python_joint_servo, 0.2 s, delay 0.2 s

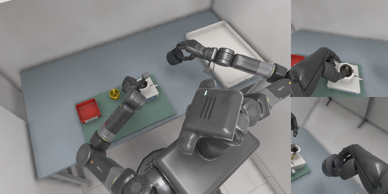R joints 126 105 -125 136 -130 27 -145, 414 -325 1081, 56 18 -81, 77 25 59, 30, tips 15 25 124, 21 71 125, 4 70 125, -12 66 122, -28 68 109. L joints 53 17 -60 119 21 -86 102, 446 -77 1018, 14 -63 -77, -97 -23 0, 18, tips 15 -24 124, 16 -70 125, 6 -43 74, -10 -40 66, -22 -39 60. Torso joints 322. Base. Camera 3 218 1825, 38 -30 -88, -62 -79 0
right.servo_j([2.196, 1.830, -2.179, 2.366, -2.277, 0.473, -2.528])
right.gripper.move(0.030)
right.move_thumb(0.015, 0.025, 0.124)
right.move_index(0.021, 0.071, 0.125)
right.move_middle(0.004, 0.070, 0.125)
right.move_ring(-0.012, 0.066, 0.122)
right.move_little(-0.028, 0.068, 0.109)
left.servo_j([0.933, 0.293, -1.049, 2.078, 0.364, -1.507, 1.779])
left.gripper.move(0.018)
left.move_thumb(0.015, -0.024, 0.124)
left.move_index(0.016, -0.070, 0.125)
left.move_middle(0.006, -0.043, 0.074)
left.move_ring(-0.010, -0.040, 0.066)
left.move_little(-0.022, -0.039, 0.060)
torso.move(0.322)
base.move(0.000, 0.000, 0.000)

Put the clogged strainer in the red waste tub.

right.servo_j([2.183, 1.862, -2.176, 2.360, -2.281, 0.442, -2.546])
right.gripper.move(0.016)
right.move_thumb(0.020, 0.064, 0.107)
right.move_index(0.021, 0.048, 0.118)
right.move_middle(0.005, 0.056, 0.120)
right.move_ring(-0.012, 0.065, 0.122)
right.move_little(-0.027, 0.068, 0.109)
left.servo_j([0.924, 0.277, -1.063, 2.059, 0.341, -1.493, 1.783])
left.move_index(0.015, -0.070, 0.125)
left.move_middle(0.006, -0.044, 0.075)
left.move_ring(-0.010, -0.041, 0.066)
left.move_little(-0.021, -0.039, 0.060)
